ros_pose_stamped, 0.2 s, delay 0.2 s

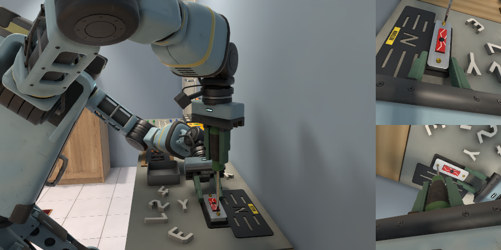R 441 -314 165, 1 1 -100, -50 86 0, 29. L 457 -212 20, -9 -86 -50, -99 10 -1, 42. Base. Camera 235 -927 381, 22 95 -22, 97 -23 -1
right_pose: {position: {x: 0.4407, y: -0.3138, z: 0.1650}, orientation: {x: -0.260, y: 0.966, z: 0.003, w: 0.006}}
right_gripper: {position: 0.0290}
left_pose: {position: {x: 0.4570, y: -0.2120, z: 0.0196}, orientation: {x: 0.577, y: -0.645, z: 0.339, w: 0.369}}
left_gripper: {position: 0.0416}
base: {forward: 0.0000, left: 0.0000, turn_left: 0.000}

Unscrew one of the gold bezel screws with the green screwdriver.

right_pose: {position: {x: 0.4424, y: -0.3114, z: 0.1658}, orientation: {x: 0.162, y: 0.987, z: 0.004, w: 0.008}}
right_gripper: {position: 0.0000}
left_pose: {position: {x: 0.4570, y: -0.2118, z: 0.0194}, orientation: {x: 0.578, y: -0.645, z: 0.338, w: 0.369}}
left_gripper: {position: 0.0303}
base: {forward: -0.0001, left: -0.0001, turn_left: 0.000}
